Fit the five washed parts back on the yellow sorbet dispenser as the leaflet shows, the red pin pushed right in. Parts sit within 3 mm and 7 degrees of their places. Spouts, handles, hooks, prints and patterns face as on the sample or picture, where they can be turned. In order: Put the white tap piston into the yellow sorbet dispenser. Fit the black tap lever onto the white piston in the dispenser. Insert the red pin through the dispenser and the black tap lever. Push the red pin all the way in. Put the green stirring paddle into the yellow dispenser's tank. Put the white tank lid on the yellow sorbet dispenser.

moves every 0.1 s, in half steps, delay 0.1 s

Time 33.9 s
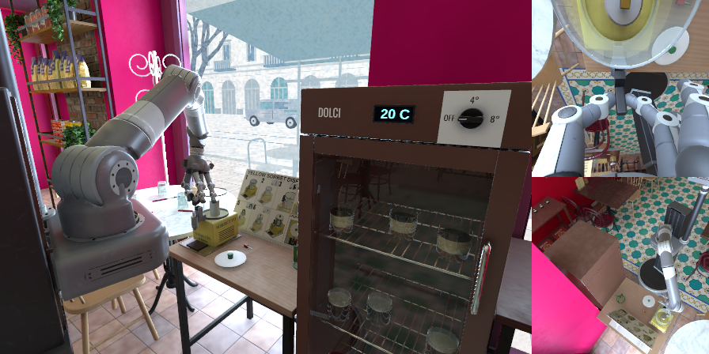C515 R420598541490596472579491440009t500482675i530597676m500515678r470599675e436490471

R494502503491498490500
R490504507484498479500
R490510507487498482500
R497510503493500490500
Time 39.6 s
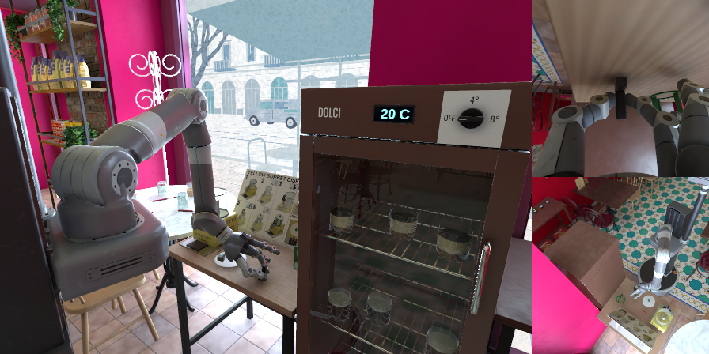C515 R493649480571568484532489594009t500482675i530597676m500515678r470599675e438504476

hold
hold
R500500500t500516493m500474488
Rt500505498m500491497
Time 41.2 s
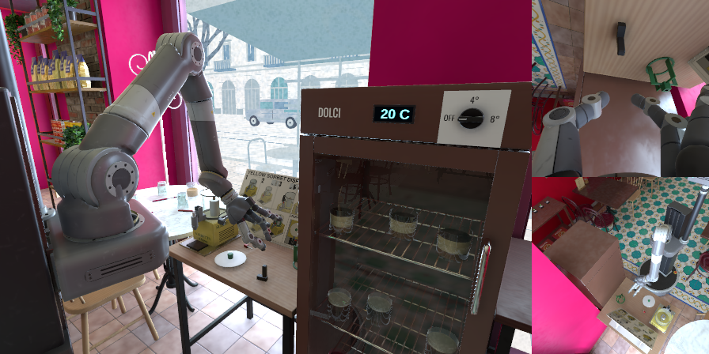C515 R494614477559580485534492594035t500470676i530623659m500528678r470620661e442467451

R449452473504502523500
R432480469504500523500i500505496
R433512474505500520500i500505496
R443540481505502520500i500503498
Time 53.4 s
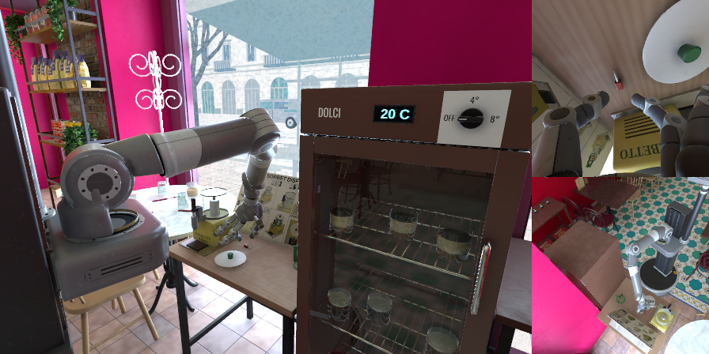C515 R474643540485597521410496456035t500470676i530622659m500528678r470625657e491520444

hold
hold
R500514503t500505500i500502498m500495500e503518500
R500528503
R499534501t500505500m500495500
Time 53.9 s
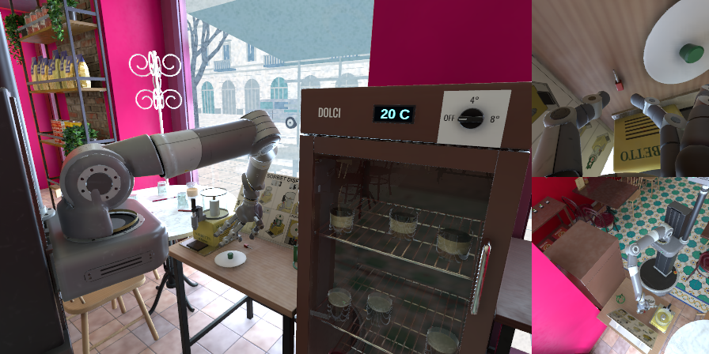C515 R474645540485597521410496457031t500472676i530622659m500526678r470625657e492521444

R497530503t500505500m500495500
R497522500t500505500m500495500
R499514501t500505500m500495500
R500506500t500505500m500495500
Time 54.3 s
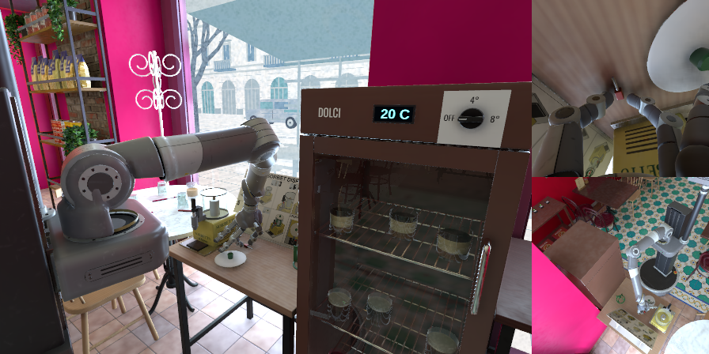C515 R474651540485597521410496457019t500478676i530622660m500520678r470625657e491526446

Rt500505500m500495500
Rt500505500m500495500
Rt500505500m500495500
Rt500504498m500493497r500499501
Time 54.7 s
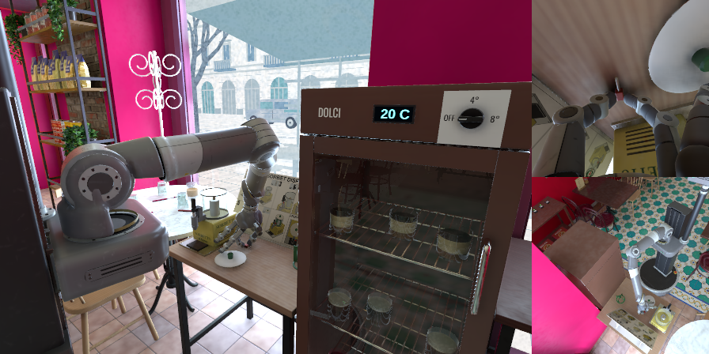C515 R474651541486597522410496457010t500482676i530622660m500515679r470625657e491527446

R499500499t500512495i500499500m500480491r500496504
R502490496t500519490i500496503m500469483r500493506
R506476492500504500500t500521490i500493505m500468482r500491507
R514462480497518500500t500517492i500495504m500476487r500491507
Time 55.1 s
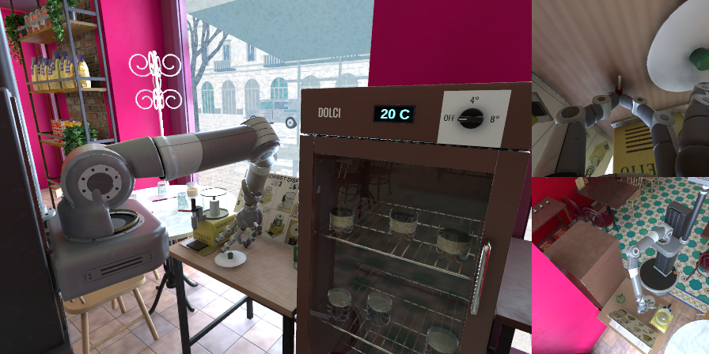C515 R474649540486597522410496457000t500488673i530615665m500505674r470618662e491526445

R520450471493532501500i500497502m500479489r500494504
R522450467490550504500t500498503i500514488m500504504r500513489
R519458467487566504500t500499503m500502504
R516466470487574504500t500501502i500512490m500500503e483444499
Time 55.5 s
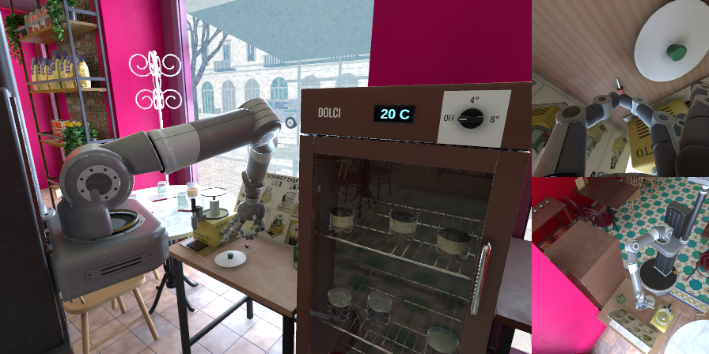C515 R479640534490598520401493486000t500487675i530616664m500507677r470613667e492514442

R512472471487576504500t500504500
R512478468488574505500t500506498i500501500m500492497r500505496
R507486481494546503500t500513494i500493506m500480490r500499500
Rt500507497m500489495r500490508
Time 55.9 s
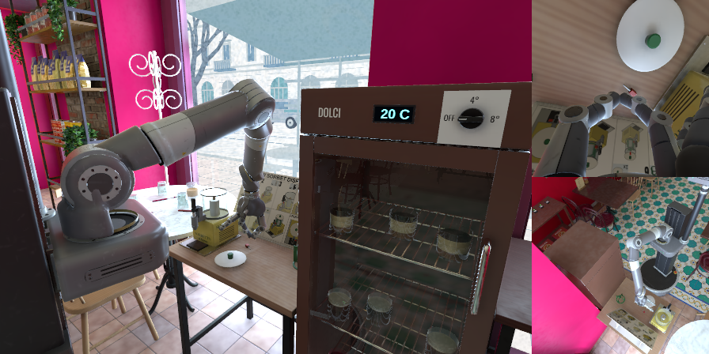C515 R482634527497599515409491540000t500488676i530625657m500507678r470622660e488502442

Rt500503499i500489509m500495498r500492506
R500500500500500500500t500502499i500497503m500496498r500493505
R497490500t500499499i500502498m500500499r500501499
R497478500t500490500i500505496m500511500
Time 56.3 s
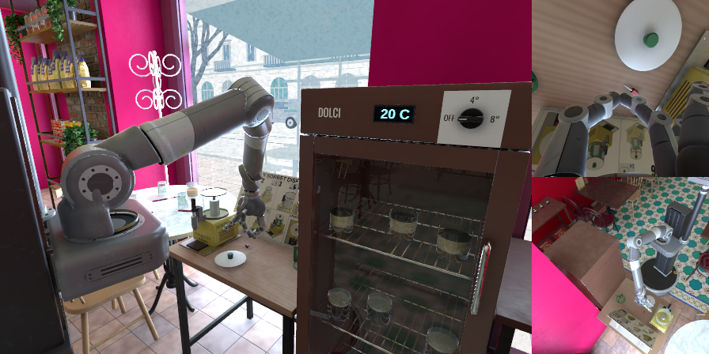C515 R481634527498599515410491542000t500488676i530612667m500507678r470609670e487501442

R497454497t500483500i500510492m500520500r500517487
R498428491t500483500i500509493m500520500
R503402489499494499500m500513500r500510492
R509388486495488497500i500505495r500505496
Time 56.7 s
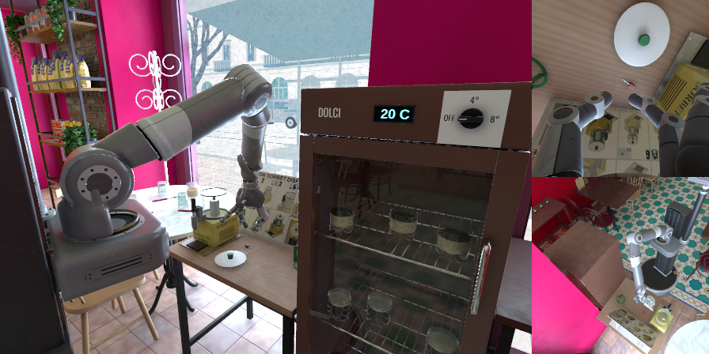C515 R481621526498599515410492542030t500473676i530620661m500526678r470622660e486494438

R520388493492480497500i500505496
R533394500490474498500t500499500m500499500e494470476
R550414514490472498500m500499500
R564436526492470500500t500501500i500504496r500502498
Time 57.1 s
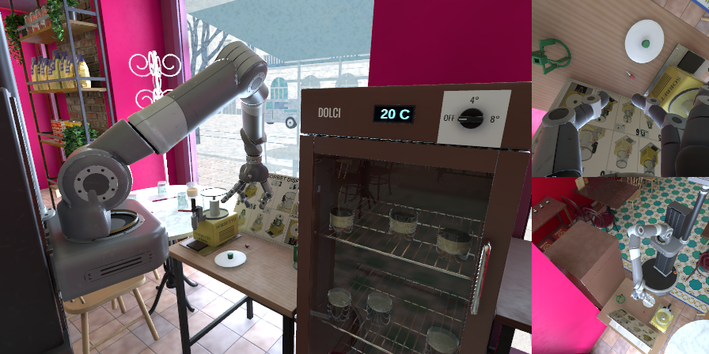C515 R487598525499599510404496527037t500469676i530622659m500529678r470623658e483482431

R570470539492470500500i500503497
R571498546493472498500i500503497
R553530547494474500500
R523554544494476500500
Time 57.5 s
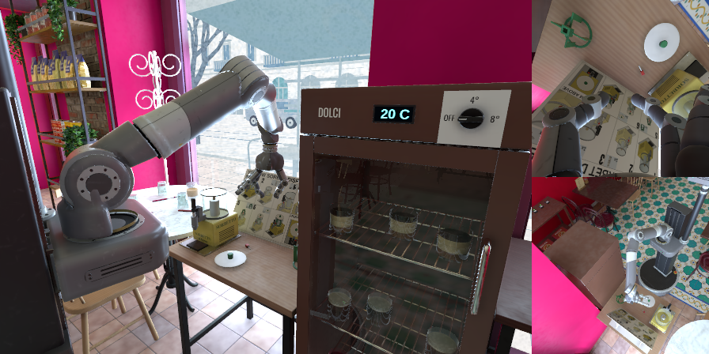C515 R501593533497600504400497505035t500470676i530622659m500528678r470623659e484489437

R491576535496472498500
R462590529497468500500
R442596519497466503500e495560534
R431598513497464503500e496558528
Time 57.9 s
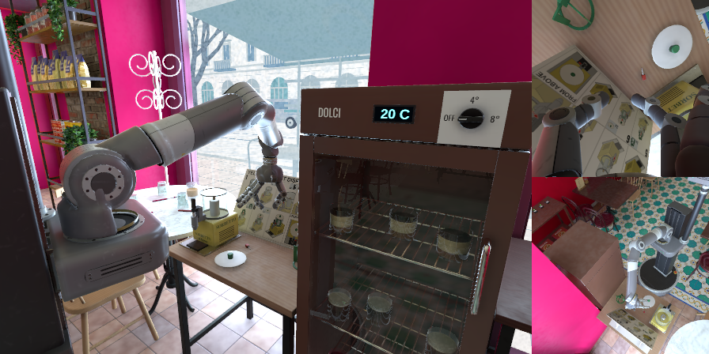C515 R497610540495600500402495483035t500470676i530622659m500528678r470623659e483504449

R426598507498466504500
R425596503498470504500
R436590501500476503500
R449582500501484501500
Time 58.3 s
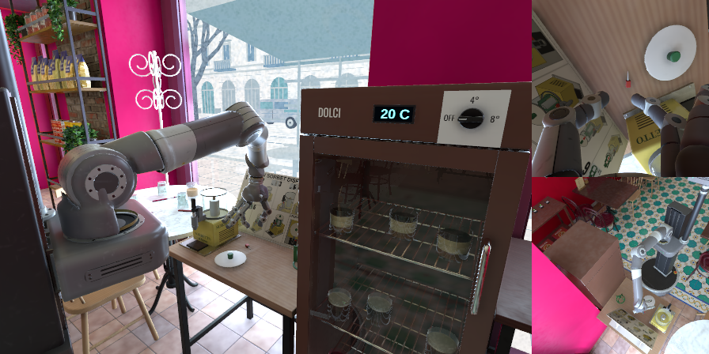C515 R481631541493600496409492459035t500470676i530622659m500528678r470623659e481516455

R467562500
R483540499501498501500
R494520500
hold
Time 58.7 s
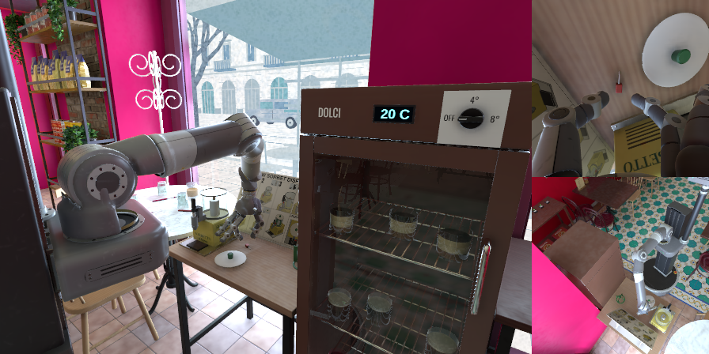C515 R475643541492600496411491455035t500470676i530622659m500528678r470623659e479524459

hold
hold
hold
R499514499t500505500i500503498m500495500r500502498
R499528499
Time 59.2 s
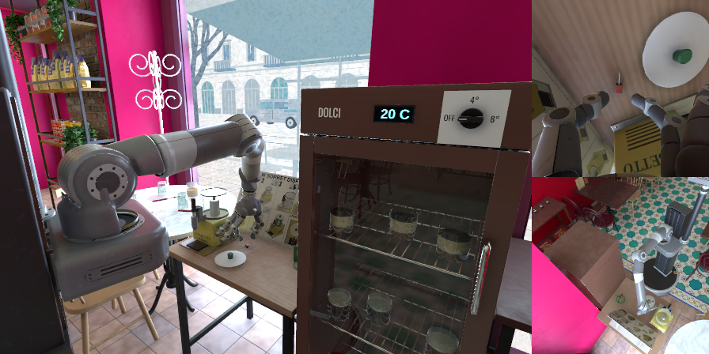C515 R475644541492600496411491455035t500470676i530622659m500528678r470623659e479524459

R499534499m500495500
R500530500t500505500m500495500
R500522500m500495500
R499514499t500505500m500495500
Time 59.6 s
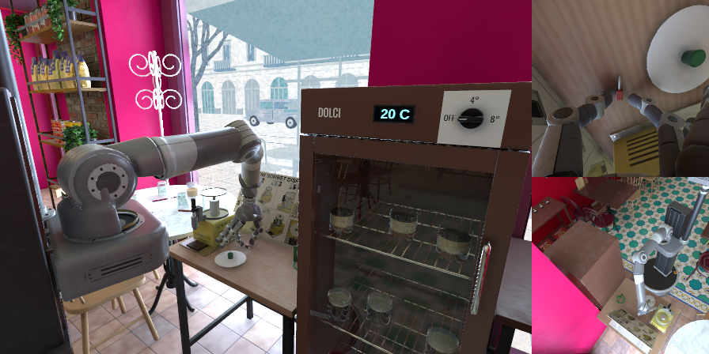C515 R475651541492600496411491455023t500476676i530624657m500521678r470622659e478529460

Rt500504500m500495500
Rt500504500m500495500
R499504499t500504500m500495500
Rt500504500m500495500
